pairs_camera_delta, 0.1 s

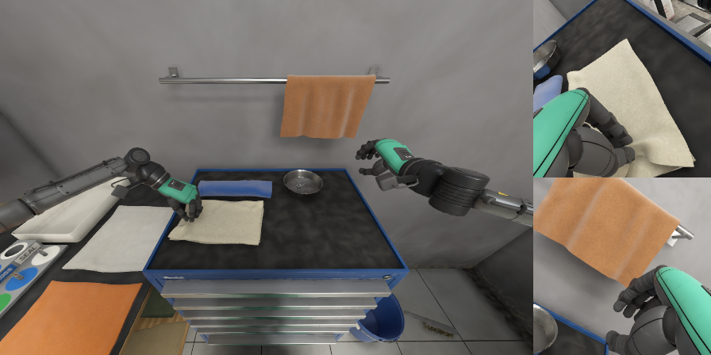R 268 -40 499, -13 21 97, -1 -98 21, 24, tips 15 28 124, 21 66 126, 4 67 125, -12 66 121, -28 68 110. L -243 129 561, 0 84 54, -100 -1 1, 0, tips 13 -36 125, 17 -52 126, 4 -51 125, -13 -47 122, -28 -49 110. Base. Head 0 36. Camera 581, 0 -79 -61

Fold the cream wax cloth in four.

R: position x=+0 y=+0 z=+0 thumb thumb_x=+0 thumb_y=+0 thumb_z=+0 index index_x=+0 index_y=+1 index_z=+0 middle middle_x=+0 middle_y=+0 middle_z=+0 ring ring_x=+0 ring_y=+0 ring_z=+0 little little_x=+0 little_y=+0 little_z=+0 | L: position x=+0 y=+0 z=+0 rotation rx=+0.0 ry=+0.0 rz=+0.0 grip=-1 thumb thumb_x=+4 thumb_y=-23 thumb_z=-9 index index_x=+2 index_y=+13 index_z=-5 middle middle_x=+0 middle_y=+3 middle_z=-2 ring ring_x=+0 ring_y=-2 ring_z=+0 little little_x=+0 little_y=-1 little_z=+0 | base forward=+0 left=+0 turn_left=+0.0 | head pan=-0.1 tilt=+0.0
